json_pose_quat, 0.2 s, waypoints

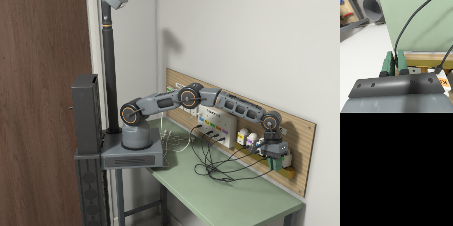R 605 -376 164, 12 -18 -98, -42 88 -21, 12. Base. Camera 69 -1516 837, 9 93 -35, 99 -10 0
{"arm": {"position": [0.605, -0.376, 0.164], "rotation": [0.040, -0.222, 0.969, -0.100], "gripper": 0.012}, "base": [0.000, 0.000, 0.000]}

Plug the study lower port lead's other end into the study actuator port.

{"arm": {"position": [0.605, -0.354, 0.157], "gripper": 0.000}}
